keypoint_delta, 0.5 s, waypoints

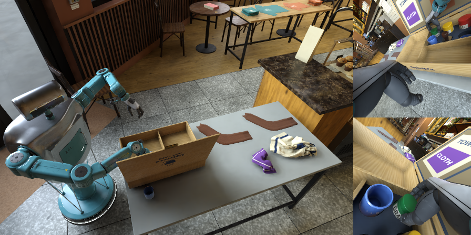R -107 1088 688, 17 98 -3, 97 -17 -14, 51, tips 14 13 125, 21 80 126, 4 78 125. L -298 1004 1037, 0 100 0, -95 0 31, 40, tips 15 -19 124, 21 -74 125, 4 -74 125. Base. Camera 1162, -1 70 71, 100 2 0

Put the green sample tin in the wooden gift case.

R497487501495500500507498499t500497500i500502500m499505500 L500500500504500499495500501t500501500i500501500m500501500 B500500500
